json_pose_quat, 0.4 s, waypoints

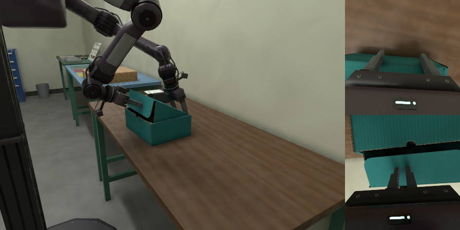R 379 -31 158, 90 3 -44, -3 100 0, 15. L 596 -21 93, 34 2 -94, 7 -100 0, 85. Base. Camera 32 -950 446, 46 82 -33, 87 -49 0
{"right": {"position": [0.379, -0.031, 0.158], "rotation": [0.527, -0.014, 0.850, 0.009], "gripper": 0.015}, "left": {"position": [0.596, -0.021, 0.093], "rotation": [0.005, -0.984, -0.035, -0.174], "gripper": 0.085}, "base": [0.000, 0.000, 0.000]}

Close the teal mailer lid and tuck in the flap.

{"right": {"position": [0.382, -0.031, 0.156], "rotation": [0.524, -0.014, 0.852, 0.010]}, "left": {"position": [0.595, -0.022, 0.092], "rotation": [0.003, -0.984, -0.029, -0.173]}}
